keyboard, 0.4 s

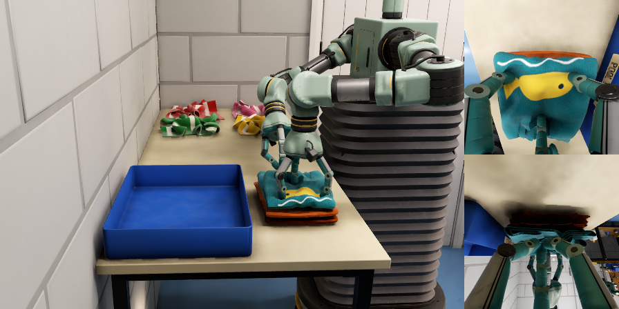R 137 427 1218, 7 71 -70, 89 -36 -27, 8, tips 0 -12 147, 10 6 147, -10 6 147. L 167 436 1056, 0 100 0, -82 0 -57, 100, tips 0 56 146, 48 -28 147, -55 -31 147. Base. Camera 506, 0 31 95, 100 -1 0

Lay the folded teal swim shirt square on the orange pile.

R> a11 f10 s8
